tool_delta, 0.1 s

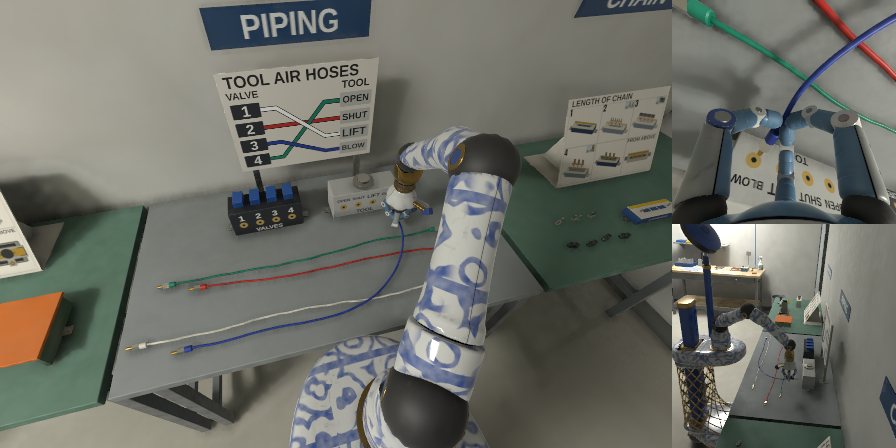R 190 716 625, 0 100 5, -97 1 -25, 2, tips 0 -11 133, 8 6 133, -4 6 132. Base. Camera 1605, 0 76 65, 100 0 0

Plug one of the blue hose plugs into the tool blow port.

R493499502500500500498t500509495i491493492m507492493 B500500500
